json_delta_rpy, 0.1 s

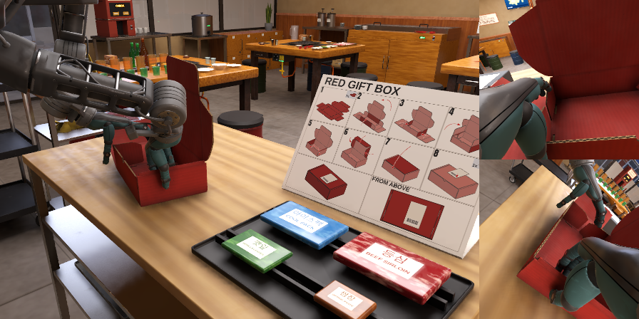R 200 -369 869, 11 -4 -99, -23 97 -7, 25, tips 16 34 123, 23 75 126, 7 74 125, -10 41 63. L 128 -161 871, 32 -30 -90, -86 -49 -14, 96, tips -21 11 113, 21 -129 107, 4 -130 108, -13 -130 105. Base. Camera 156 -1242 1262, 23 90 -37, 97 -25 -1

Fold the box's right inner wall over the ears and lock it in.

{"right": {"grip": 0.10}}
